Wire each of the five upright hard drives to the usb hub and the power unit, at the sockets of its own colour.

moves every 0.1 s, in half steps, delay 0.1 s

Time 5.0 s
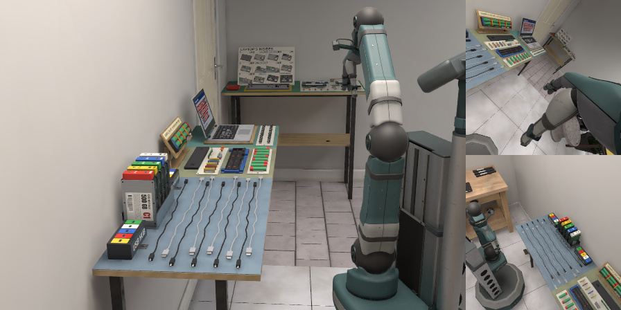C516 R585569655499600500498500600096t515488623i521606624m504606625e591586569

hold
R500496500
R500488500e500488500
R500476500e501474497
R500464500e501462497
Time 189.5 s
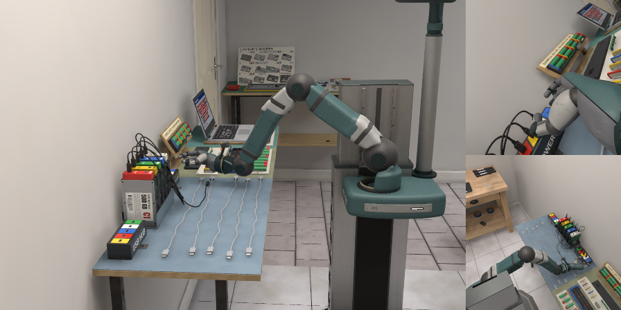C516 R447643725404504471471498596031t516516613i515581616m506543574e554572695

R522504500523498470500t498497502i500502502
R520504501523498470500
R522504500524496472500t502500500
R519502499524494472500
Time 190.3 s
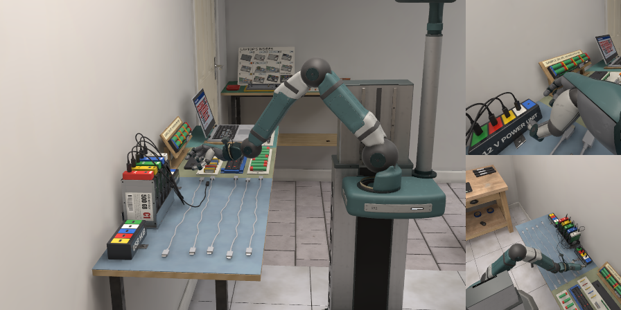C516 R457646726418552477461478590042t515507619i515586620m506543574e566560692

R517504500522490471500
R516504499522488471500
R514504500519486471500
R514502500519486471500
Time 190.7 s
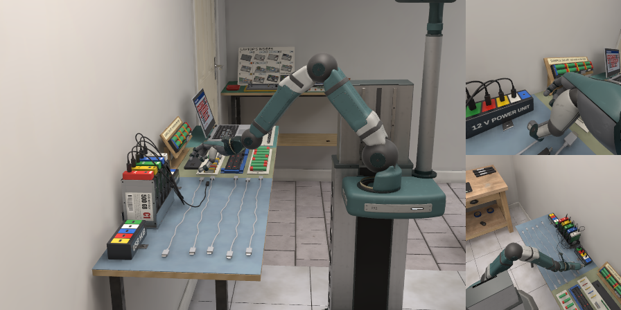C516 R461648726433572481449474582042t515507619i515586620m506543574e570557691

R514502500520484472500
R514504500518484473500
R514506500517482472500
R514506500517482472500
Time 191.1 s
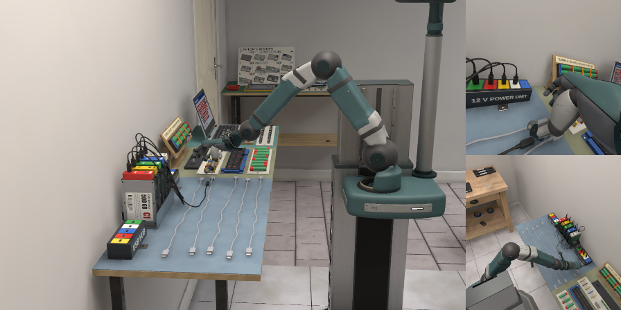C516 R465649726452587486435475572042t515507619i515586620m506543574e573555690

R514504500515480473500
R516504499517480474500
R516506499517478474500
R516508499514478474500
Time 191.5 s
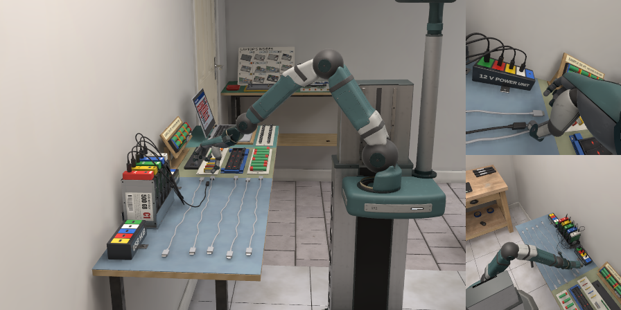C516 R469651726472596492421482558042t515507619i515586620m506543574e574554690

R516508499514478474500
R517508500514476474500
R517506500512476475500
R519510499512476475500
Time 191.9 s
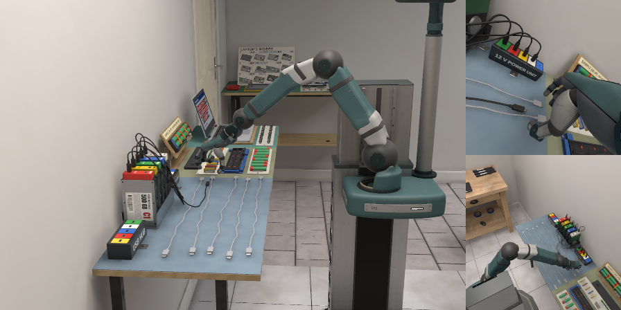C516 R474653727492600500409493542042t515507619i515586620m506543574e574554690

R521510498510474476500
R519514499509478477500
R517518500506484484500
R513526501503490491500
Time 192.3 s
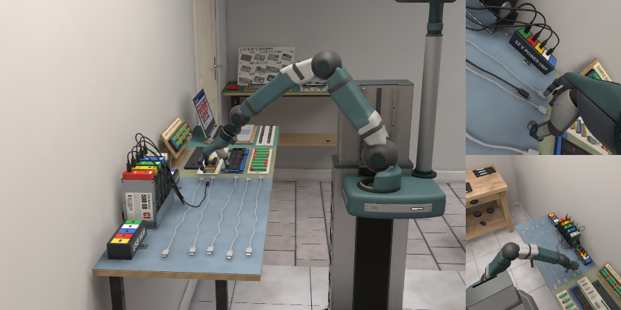C516 R479655727509599508403507524042t515507619i515586620m506543574e573555690

R507534500
R509534499
R516522499
R523506499
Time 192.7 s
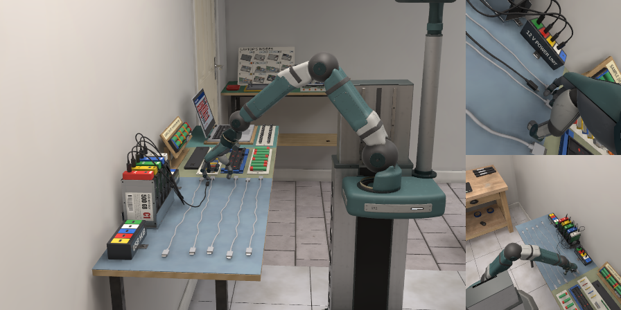C516 R481662727513599510403511520042t515507619i515586620m506543574e570556691

R531506499499502498500
R531506499
R532506500i500495501
R532506500499502498500i500494501
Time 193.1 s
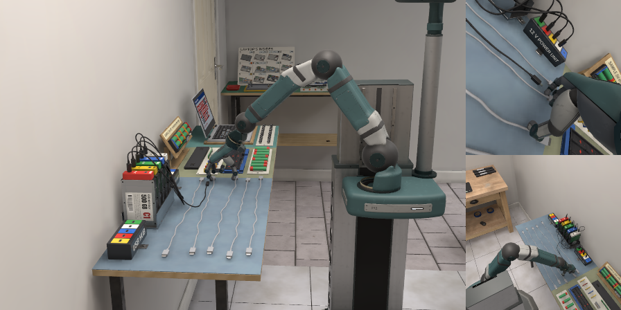C516 R486662726512599510403510521045t516507619i515591620m506543574e574554690

R530506502
R523500502498502497500i501492500
R511486502i501492500
R497470502t500505494i502487487
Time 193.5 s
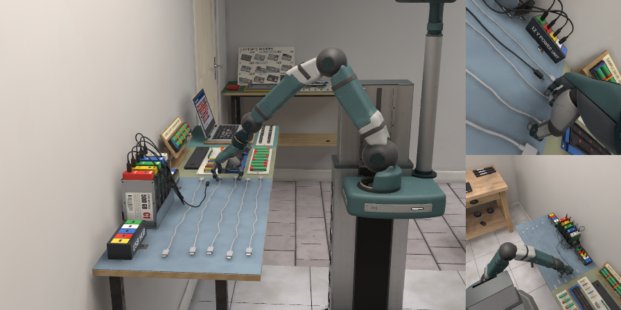C516 R491662726512599510403510522043t516507619i514588620m506543574e577552690

R486456497500496500500t501511487
R474460491504492502500t501511488i501493490
R460474483508486504500t501509492i501493497
R449488479509480506500t500507498i501488500
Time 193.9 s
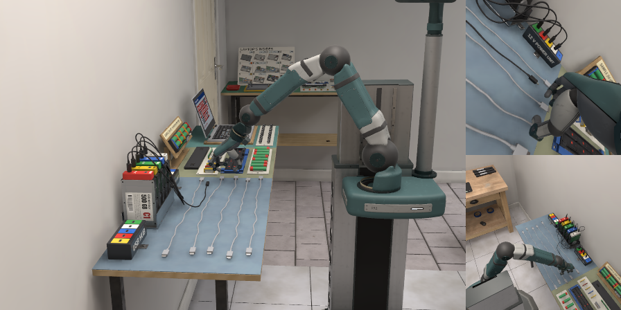C516 R489654725512599512402510520027t516517609i517574608m506543574e579551688

R444494475513478508500t501510499i501493500
R449496474511480509500i501495500
R453494476510484508500t501507500i500498500
R462496482508486504500t500499500
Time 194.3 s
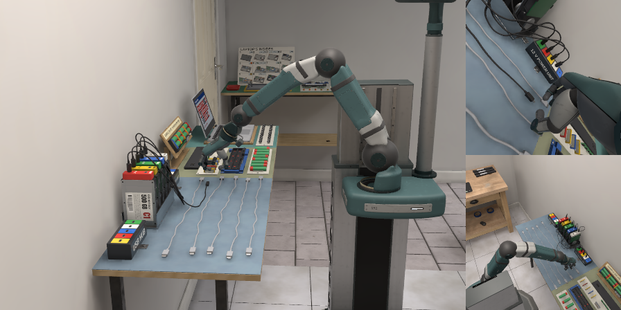C516 R477652721505598521400503505012t517527606i518565608m506543574e575553687

R474498486505490504500t500499499i501494498m500500499
R486498493502496503500t500501500i500499500m500501500
R495498496t500500499i500498499
Rt501506498i501495498m500500498
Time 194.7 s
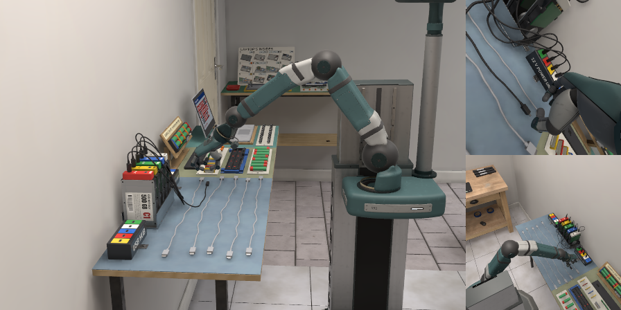C516 R471651719500597525400501498009t517528606i518561607m506543573e572554686

Rt501500500i500499500m500500501
Rt500502500i500498500m500500499
Rt500500502i499504502m500500502
hold
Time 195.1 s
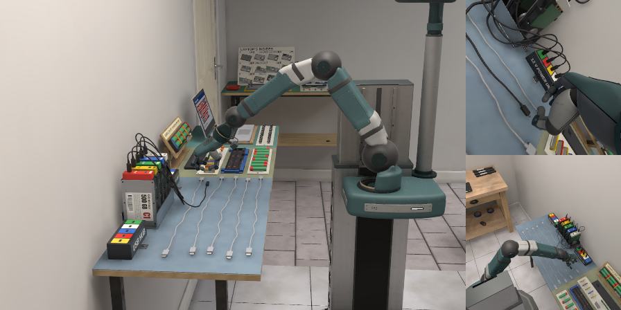C516 R471651718500597525400500498006t518531605i518560607m506543573e572554686

hold
Ri500501500
hold
hold
R499514496498502501500
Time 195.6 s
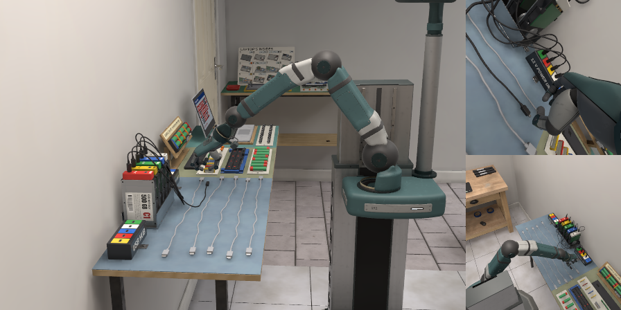C516 R471651718500597525400500498006t518532607i518562608m506543574e572554686

R499530491496504501500
R499544488496504501500
R499548488494506502500
R502544492496504501500
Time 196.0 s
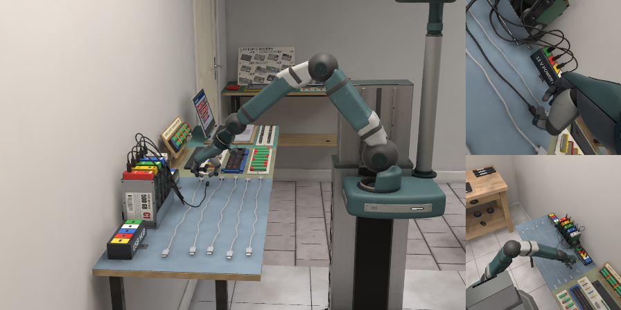C516 R471659716500597522400500501006t518532607i518562608m506543574e570556687

R501534494
R501528497
R500522500
R500514500
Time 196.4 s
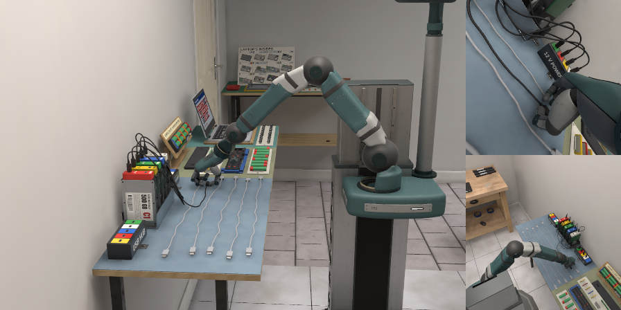C516 R471666715500598521400500502006t518532607i518562608m506543574e566559687

hold
Ri500500501
Rt500505500i500496501
hold
Ri501495501
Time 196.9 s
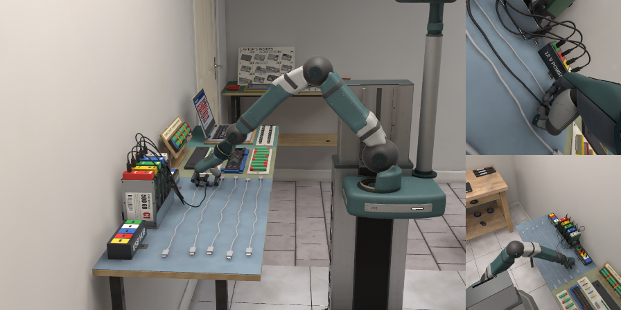C516 R470666715500598521400499502004t518534607i518561608m506543574e565559688

Ri501495500
Rt500501500
Rt500496500i501495500
Ri500495500
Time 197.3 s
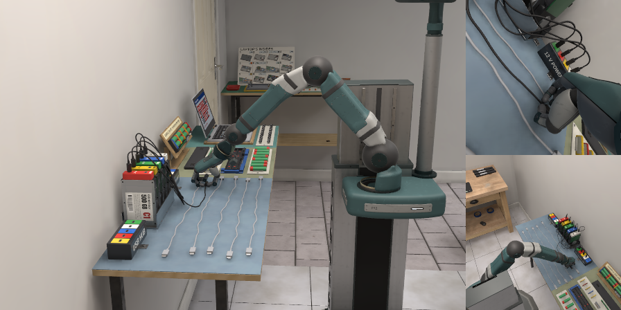C516 R470666715500598521400499502000t518537607i519559608m506543574e565559688

hold
Ri500495500
Rt500501499i500499499
Rt500504498i500497498m500500498
Rt500506498i501495498m500500497
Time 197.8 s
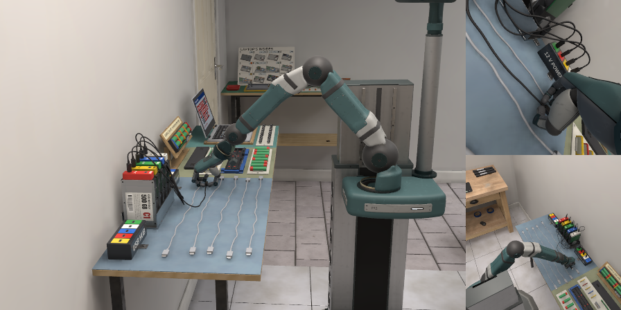C516 R470666715500598521400499502002t518533606i519556608m506543574e565559688

Ri501495498m500500497
Rm500500497
Rm500500497
Ri501496499m500500497
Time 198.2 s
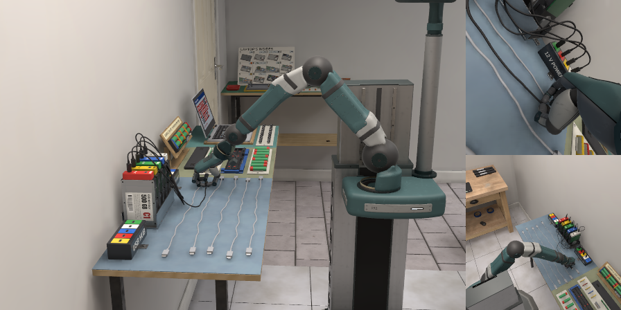C516 R470666715500598521400499502000t518538605i519555607m506544571e565559688

Rm500500497
Ri501495499m500500497
Rt500502499m500500497
Rm500500497
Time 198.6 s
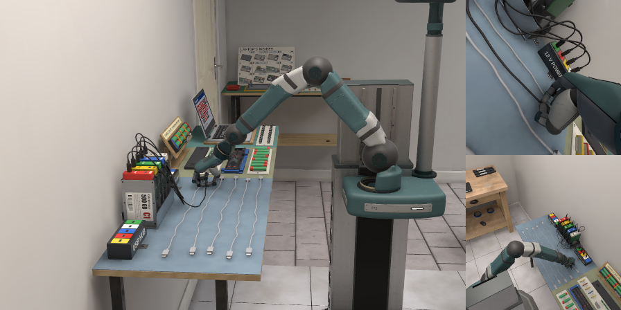C516 R470666715500598521400499503000t518538605i519555607m507544567e565559688

Rm500500497
R504500499t501508496i501490495m500501499
R504486499t502516491i503483489
R501466502500500500500t503521486i505479484m500501500
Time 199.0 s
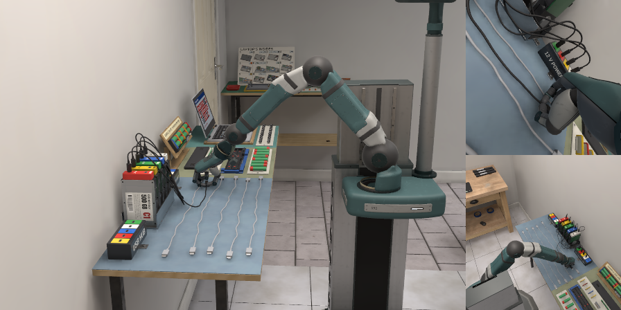C516 R471666715500598521400500502000t518538605i519553607m507544564e565559688

R498450504498502501500t503518489i504482487m500501499
R495448503494510506500t502514493i503486491m500501497
R496454505489518512500t501510495i502489493
R496460505485524517500i502489494
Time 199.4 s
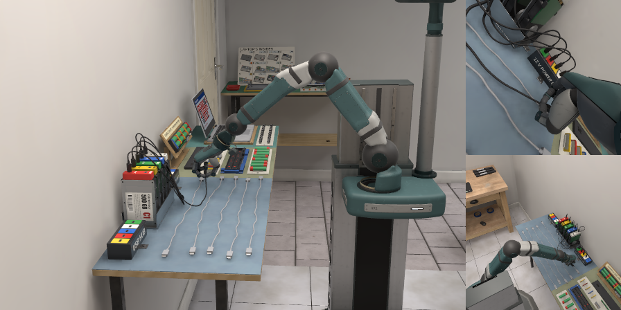C516 R470656716498598518400497508000t517539605i519553608m507545562e570556686

R494464506483526518500
R494466506482526519500
R496468508482526519500
R497470507482524519500
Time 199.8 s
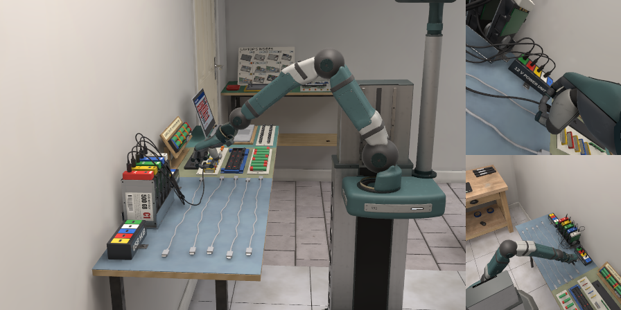C516 R468648716486599507405485528000t517539605i519552608m507546561e574553686

R497470507482524519500i502489493m500500501
R497472507480524521500
R496472508480524521500
R494472506480522521500
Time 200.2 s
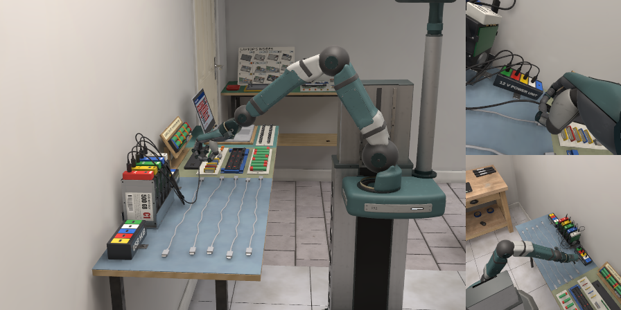C516 R467642717472596496415477547000t517539605i519552608m507546562e578551685

R494476506480520521500
R494476506478520522500
R493474507478520522500
R493476507478520522500
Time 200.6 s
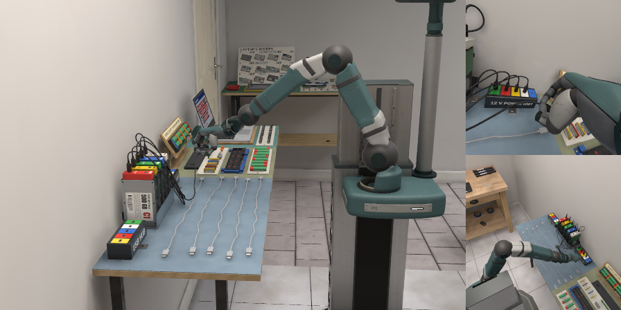C516 R465636718456589487428473564000t517539605i519552608m507546562e580550685

R490478507477518523500
R488480508477518523500
R485482510477516523500
R482486509477516523500
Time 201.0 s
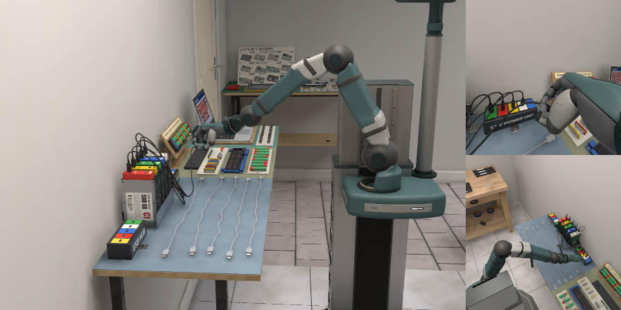C516 R462630720439577480442475578000t517539605i519552608m507546562e581549685

R480490509477514523500
R478496510475514524500
R476504511475514524500
R473510511476512526500
